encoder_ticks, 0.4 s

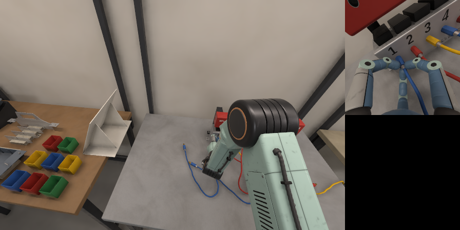R joints -14 46 121 -149 62 -41, 593 37 918, 89 -24 -39, -46 -48 -75, 9, tips 0 -14 132, 10 7 136, -8 7 135. Torso joints 305. Base. Camera 55 222 1565, 74 11 -66, 14 -99 0
1890,2574,3430,354,2753,1581,9,0,-14,132,10,7,136,-8,7,135,305,0,0,2048

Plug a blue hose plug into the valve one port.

1889,2573,3435,355,2754,1582,29,0,-23,133,21,12,132,-21,12,133,305,0,0,2048
